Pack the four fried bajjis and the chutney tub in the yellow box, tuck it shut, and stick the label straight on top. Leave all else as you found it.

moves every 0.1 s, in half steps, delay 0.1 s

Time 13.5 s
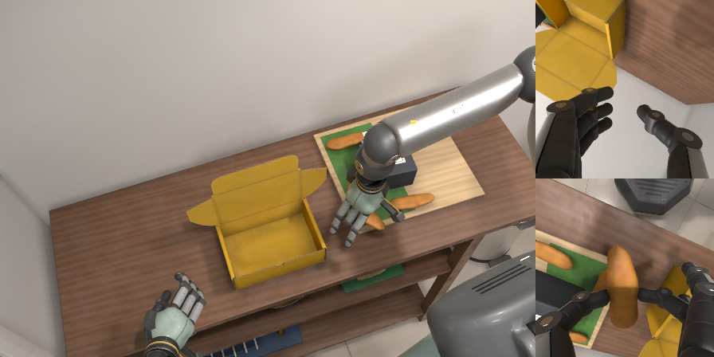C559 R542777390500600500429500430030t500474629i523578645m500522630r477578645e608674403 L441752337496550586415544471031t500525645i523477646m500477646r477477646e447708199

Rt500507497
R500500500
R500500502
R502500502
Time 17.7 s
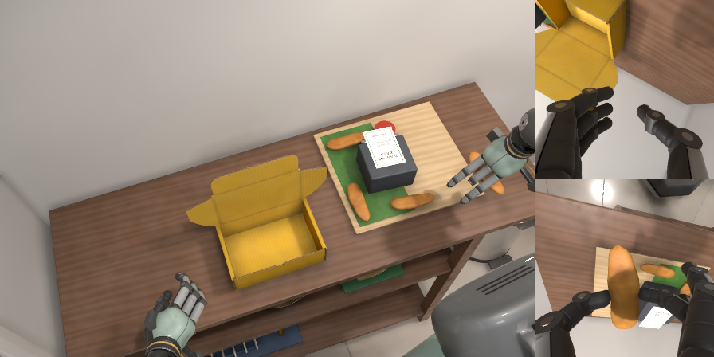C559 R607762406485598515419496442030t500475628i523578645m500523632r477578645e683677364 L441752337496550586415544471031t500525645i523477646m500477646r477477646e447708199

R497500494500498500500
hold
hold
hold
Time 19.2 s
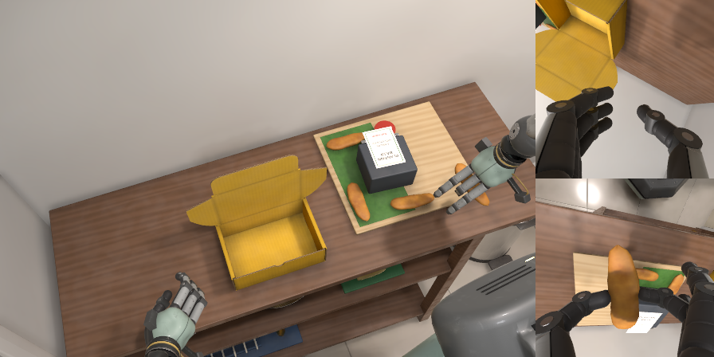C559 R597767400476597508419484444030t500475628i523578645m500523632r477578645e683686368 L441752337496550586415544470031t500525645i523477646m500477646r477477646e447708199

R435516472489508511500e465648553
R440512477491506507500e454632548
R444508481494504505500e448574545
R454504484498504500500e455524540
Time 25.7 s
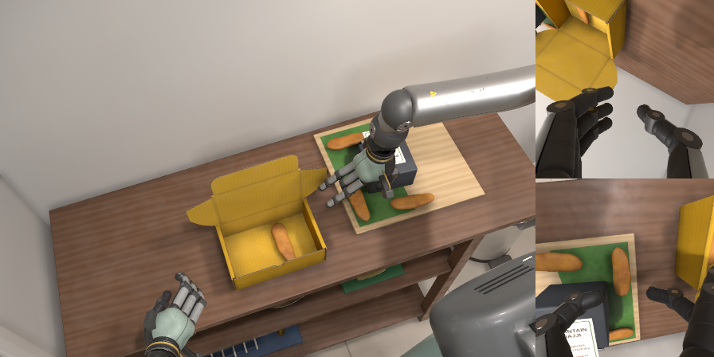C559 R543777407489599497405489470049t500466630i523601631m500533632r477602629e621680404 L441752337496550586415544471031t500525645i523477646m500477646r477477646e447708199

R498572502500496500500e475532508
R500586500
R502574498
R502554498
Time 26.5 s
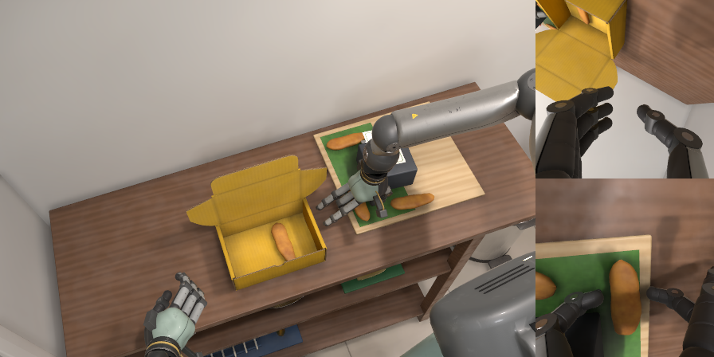C559 R542801407489599496406489468049t500466630i523601631m500533632r477602629e615693407 L441752337496550586415544471031t500525645i523477646m500477646r477477646e447708199

R502504498500500500500
Rt500499502
Rt500501500i500502498m500498498
Rt500504500m500495499
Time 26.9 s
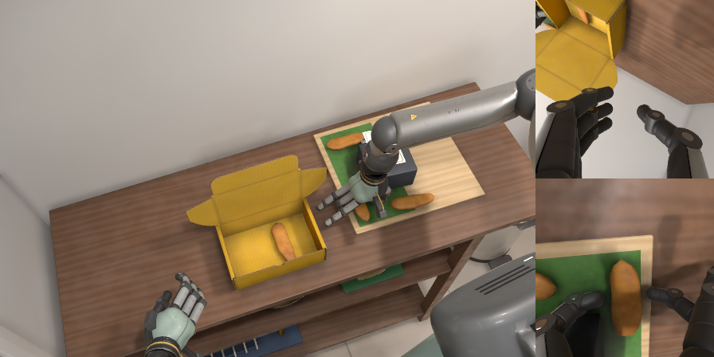C559 R542801407490599497406490467049t500466629i523601631m500533632r477602629e614693407 L441752337496550586415544471031t500525645i523477646m500477646r477477646e447708199

Rm500495499
Rm500495500
Rt500505501m500495500
Rt500506501m500495500
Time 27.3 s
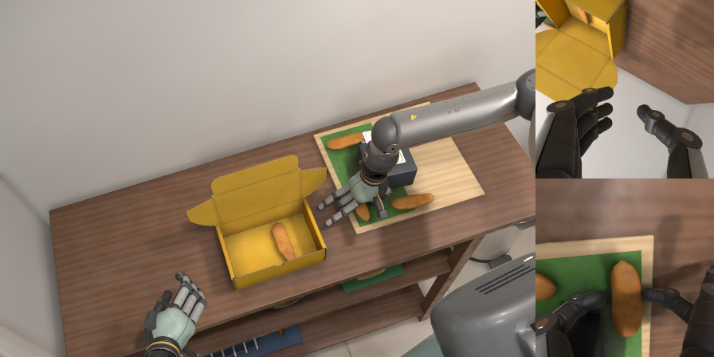C559 R542801407490599497406490467041t500469628i523600631m500528631r477602629e614693407 L441752337496550586415544471031t500525645i523477646m500477646r477477646e447708199

Rm500495500
Rm500495500
Rt500498501m500499500
Rt500500499i500501499m500497498r500499501
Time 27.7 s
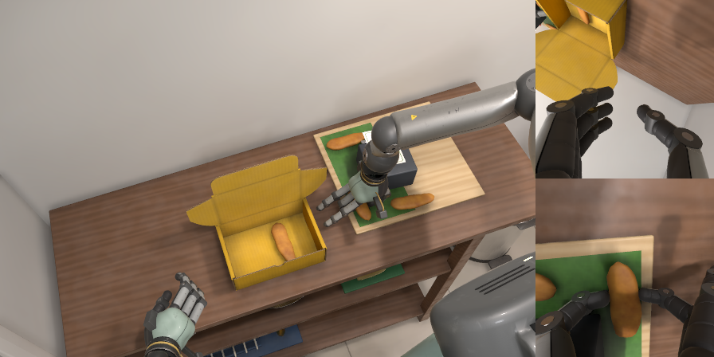C559 R542801407490599497406489467032t500473629i523600631m500523631r477602629e615693407 L441752337496550586415544471031t500525645i523477646m500477646r477477646e447708199

Rt500502499i500499501m500494497r500496503
Rt500504498i500495504m500492496r500494505
Rt500504499i500493505r500494505
Rt500505499i500493506m500492498r500494505
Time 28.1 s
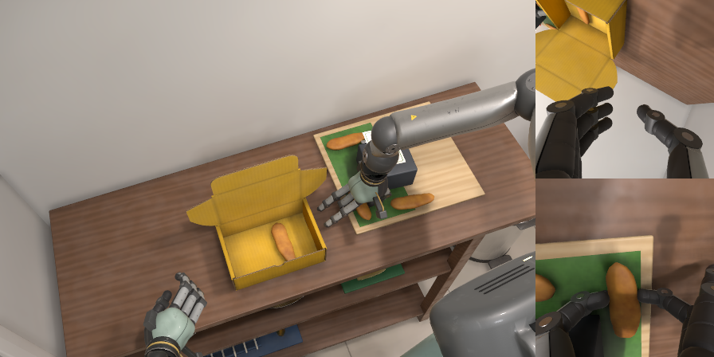C559 R542801407490599497406489467030t500473628i523597634m500521629r477598632e614693407 L441752337496550586415544471031t500525645i523477646m500477646r477477646e447708199

Ri500493505r500494505
Rt500505499i500493504r500493504
Rt500505499i500494504r500493504
Ri500495503r500493504
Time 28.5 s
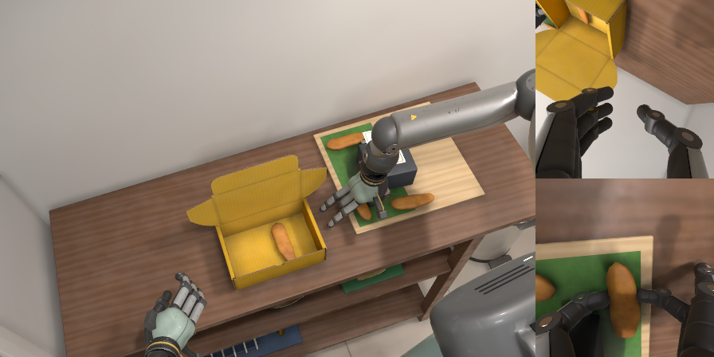C559 R542801407490599497406489467028t500474628i523588640m500520630r477590638e615693407 L441752337496550586415544471031t500525645i523477646m500477646r477477646e447708199

R502494500t500505499i500494503r500493504
R502486500i500496502
R502476500500500500500t500506498i500497501m500492497r500494503
R502466498502500498500i500497501r500495503
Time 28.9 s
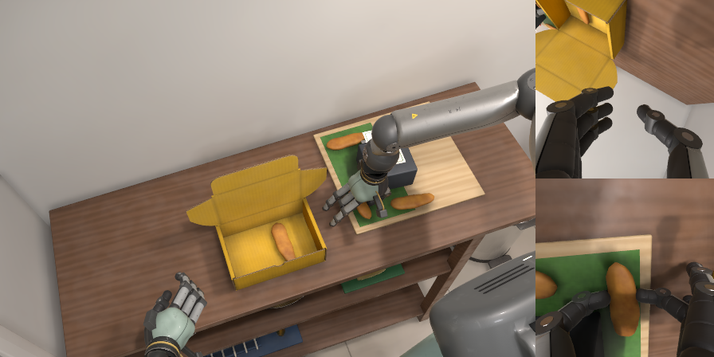C559 R542800407490599496406489468027t500475628i523582643m500520630r477583642e615692407 L441752337496550586415544470031t500525645i523477646m500477646r477477646e447708199

R502444496501500494500e490462495
R500418498503498492500t500506498i500496502r500497502e487446491
R504392496503500490500e491436487
R517386488503500488500e501434484
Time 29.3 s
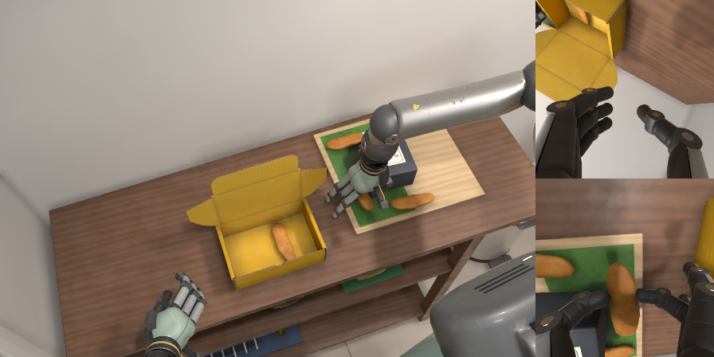C559 R542786407494600498406494467027t500475629i523579645m500520630r477579645e614685406 L441752337496550586415544470031t500525645i523477646m500477646r477477646e447708199

R557418467e539452484
R586464446502500496500
R542494436
R468508435
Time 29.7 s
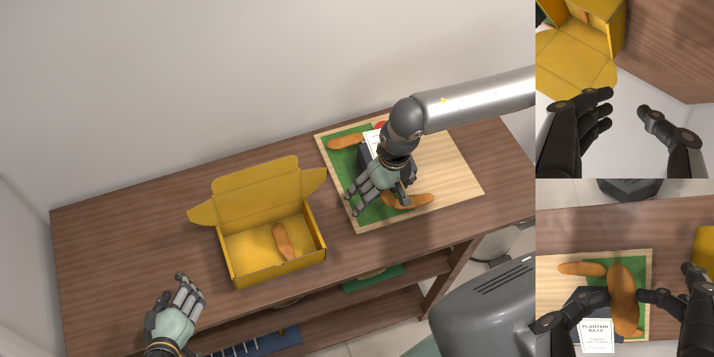C559 R554772399499600500406499467027t500475629i523577646m500520630r477578645e623675402 L441752337496550586415544471031t500525645i523477646m500477646r477477646e447708199

R407512446
R374514459e365500496
R366512466e360502484
R371510467e367508476
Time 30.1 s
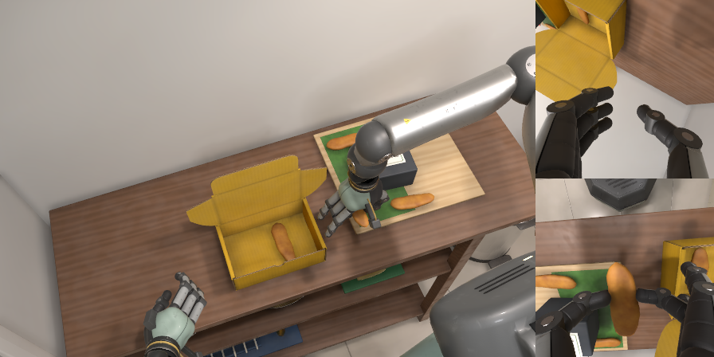C559 R533775389500600500406500467027t500475629i523577646m500520630r477578645e604675403 L440752337496550586415544470031t500525645i523477646m500477646r477477646e447708199

R375510467e375514467
R377510469e380518459
R387508472e393518453
R402508477e409516452
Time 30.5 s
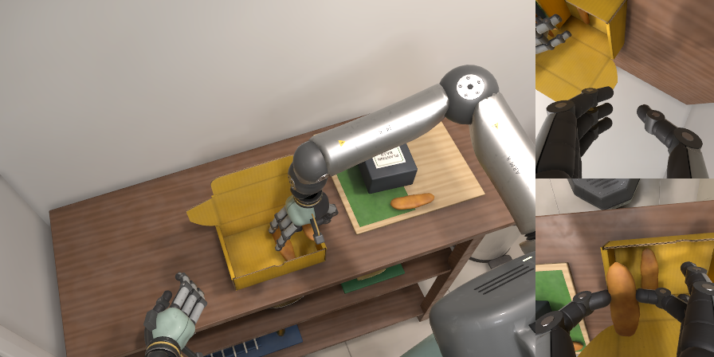C559 R505777382500600500406500467027t500475629i523577646m500520630r477578645e576678396 L441752337496550586415544470031t500525645i523477646m500477646r477477646e447708199

R430506482t500506497m500493498
R455502488498498502500
R479500494
hold
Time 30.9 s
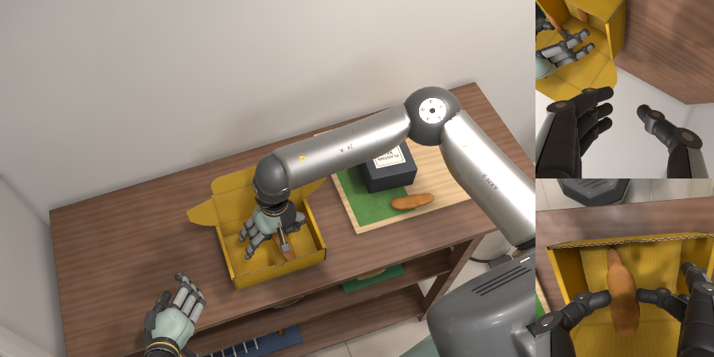C559 R490778378500600499406500466027t500475629i523577646m500520630r477578645e561680387 L441752337496550586415544471031t500525645i523477646m500477646r477477646e447709199

hold
hold
hold
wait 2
R504498502502502500500
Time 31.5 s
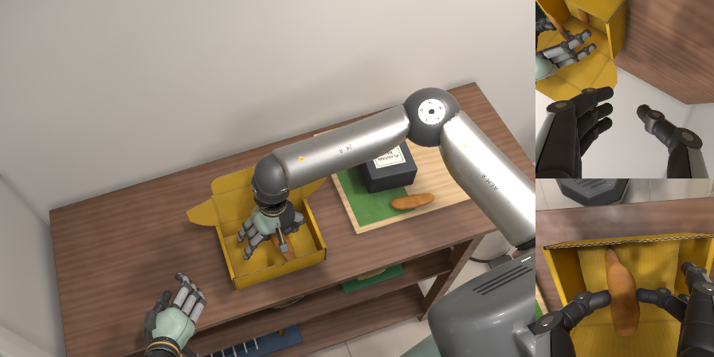C559 R490779378500600499406499466027t500475629i523577646m500520630r477578645e560681387 L441752337496550586415544471031t500525645i523477646m500477646r477477646e447709199

hold
R504498500500500500500
hold
hold
R502516500
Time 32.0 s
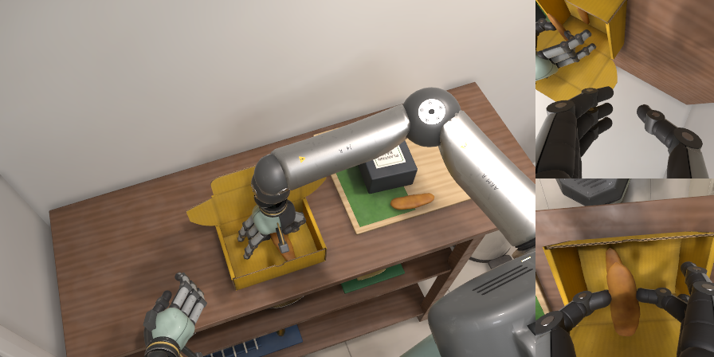C559 R490779378500600500406500467027t500475629i523577646m500520630r477578645e560681387 L441752337496550586415544471031t500525645i523477646m500477646r477477646e447709199

R502538500
R502558500
R502568500
R502560500
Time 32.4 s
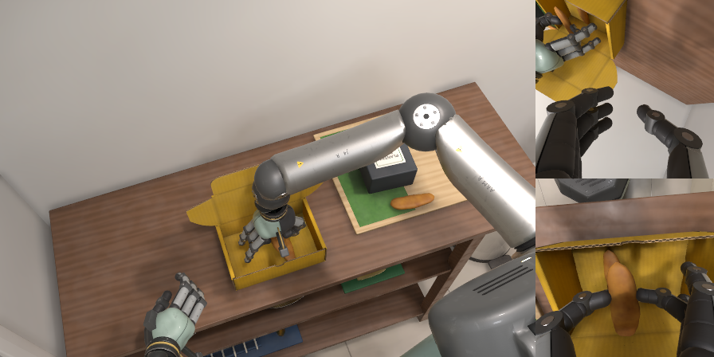C559 R490786378500600499406500467027t500475629i523577646m500520631r477578645e559686387 L441752337496550586415544471031t500525645i523477646m500477646r477477646e447709199

R504548500
R504534500
R504524500e489512493
R502512500
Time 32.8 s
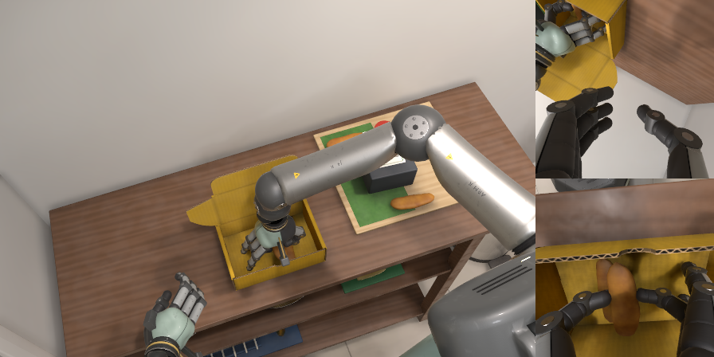C559 R490798379500600499406500467027t500475629i523577646m500520631r477578645e557693387 L441752337496550586415544471031t500525645i523477646m500477646r477477646e447709199

hold
hold
hold
Rm500493498
